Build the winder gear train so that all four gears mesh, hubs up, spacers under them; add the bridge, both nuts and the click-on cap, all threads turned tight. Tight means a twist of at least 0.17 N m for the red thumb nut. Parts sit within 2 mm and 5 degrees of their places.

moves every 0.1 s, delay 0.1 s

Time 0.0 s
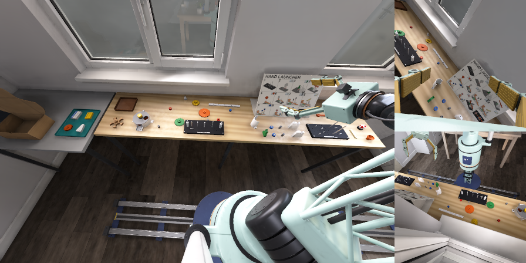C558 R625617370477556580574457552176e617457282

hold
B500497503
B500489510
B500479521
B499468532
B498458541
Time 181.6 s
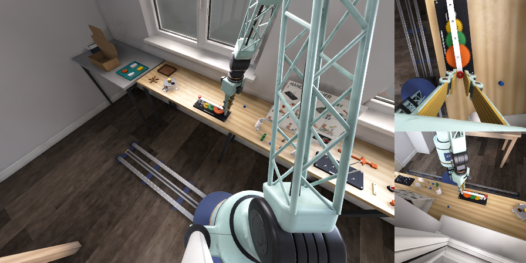C558 R558683412500600500579500561023e558493359

R499500499
hold
R500500500500500500500
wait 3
R500500500500500500510
hold
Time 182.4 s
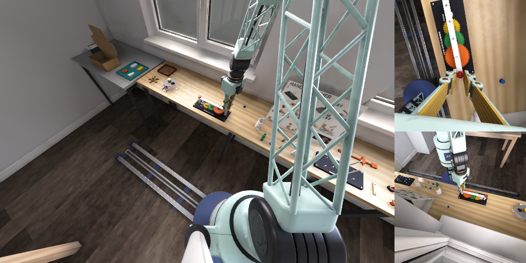C558 R558683412500600500580500560023e558493359

R499500499
R499500499499500501500
hold
hold
hold
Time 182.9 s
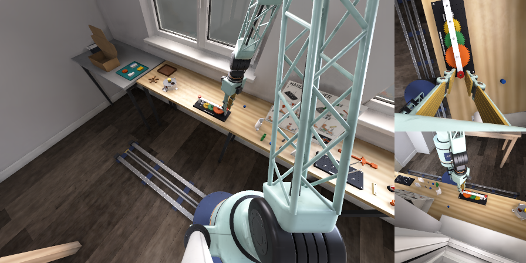C558 R558683411500600499580501560033e558493359

hold
hold
R501493500501497499500
R502486501502492498500
R505485501501477495500
R510490503498460492507
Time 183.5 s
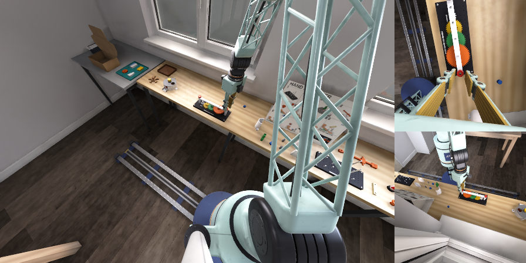C558 R559679412503600501569497572033e557489356

R512495504496451489500
R513497505495448488500
R512500504493447487500
R513501504492447486500
R512501504491448486500
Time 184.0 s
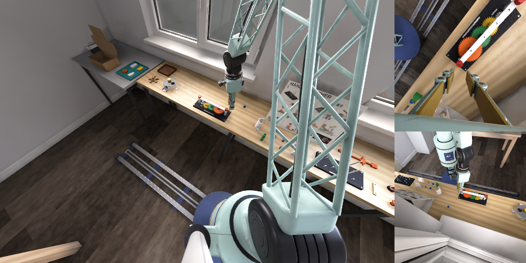C558 R566677413521598502481502598040e551490357

R513501504490448485500
R513502505489448484500
R512502505488449484500
R512502505486450483500
R513502504485450482500
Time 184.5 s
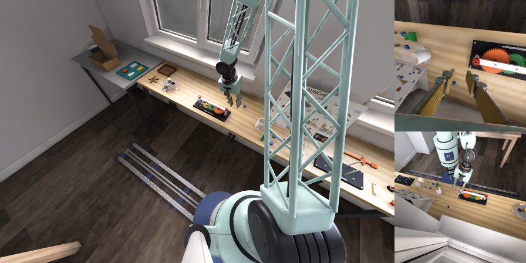C558 R573678416539591511414532540040e545493359

R512501505484451482500
R513501504483452481500
R512502504482452480500
R512502505482453479500
R512502505482453477500
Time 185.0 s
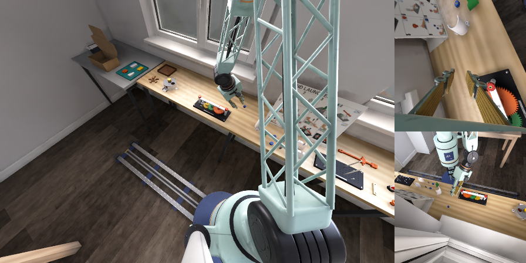C558 R580679418552582525435557450040e540497362

R512502505482454476500
R512502505482454476500
R514503505482455475500
R514504505483456474500
R514507506484456473500
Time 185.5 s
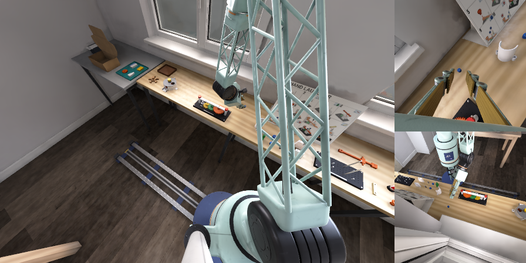C558 R587680420556569545522540411040e541504368

R516510509486456472500
R517515511488458473500
R515520512493468479500
R513522511497479486500
R509519509499489493500
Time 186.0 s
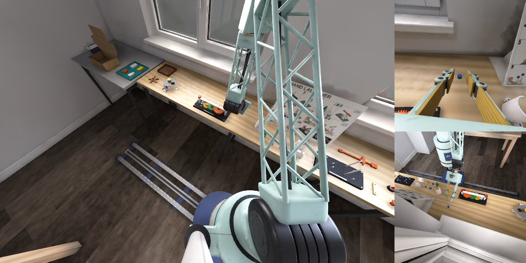C558 R595688426547559566581502441040e555520380

R506513506501496497500
R502506503
hold
hold
hold
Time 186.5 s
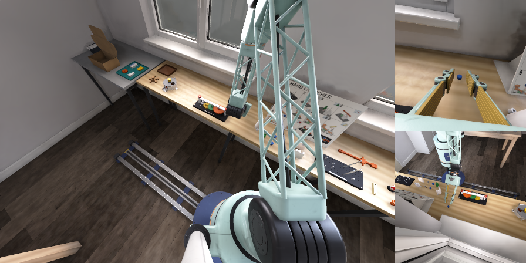C558 R596691427546557568583500444040e557525383

hold
R502504502
R505509506
R507513509
R507515510
R507514509
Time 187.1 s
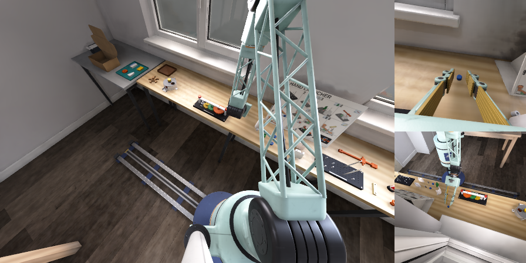C558 R598695430546557568583500444040e560530385

R506512507
R503507505
R501505504
R501502501
hold
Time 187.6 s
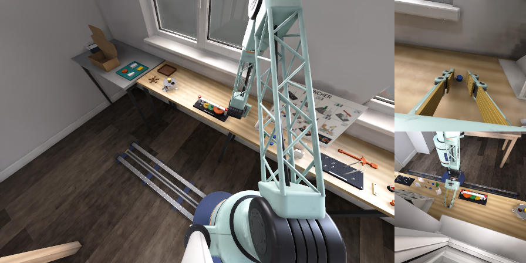C558 R600700433546557568583500444040e562534387

R500500500
hold
R500500500499500500460
hold
hold
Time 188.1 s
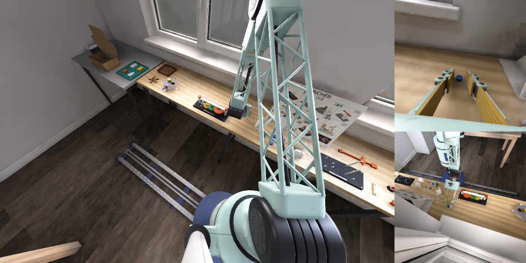C558 R601700433546558568583500444040e562534387

hold
hold
hold
hold
hold
R499492500
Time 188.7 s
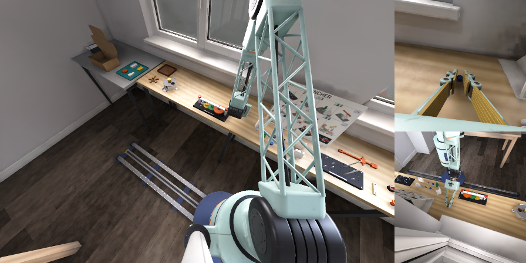C558 R600700433546558567583500444019e562534387

R495484499
R480479494
R464478490
R454479488
R451481487
